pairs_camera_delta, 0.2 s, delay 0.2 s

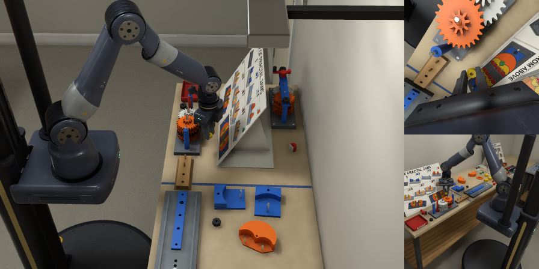R 23 -4 1712, 2 74 67, 54 -58 61, 21. Base. Camera 2022, -2 -75 -67

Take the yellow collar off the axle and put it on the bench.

position x=-7 y=+85 z=-10 rotation rx=-0.8 ry=-21.1 rz=-19.2 grip=-6 | base forward=+0 left=+0 turn_left=+0.0
